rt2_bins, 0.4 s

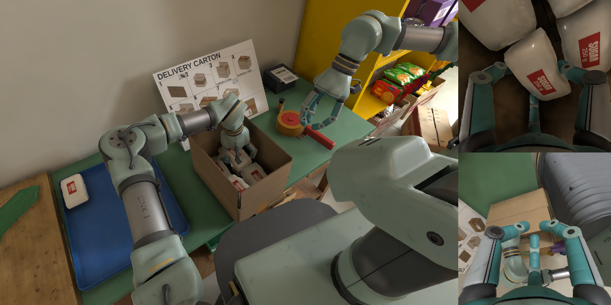R 390 -223 258, -9 42 -91, -82 49 30, 20, tips 0 -18 146, 16 9 147, -15 9 147. L 508 -60 68, 12 -16 -98, -21 96 -19, 72, tips 0 48 147, 35 -22 147, -36 -22 147. Base. Camera 24 168 733, 58 -23 -78, -39 -92 -2

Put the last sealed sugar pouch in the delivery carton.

0 128 128 128 128 128 128 220 128 128 128 128 128 128 128 128 128 126 129 138 128 128 128 80 128 132 127 133 125 127 123 125 127 128 128 128
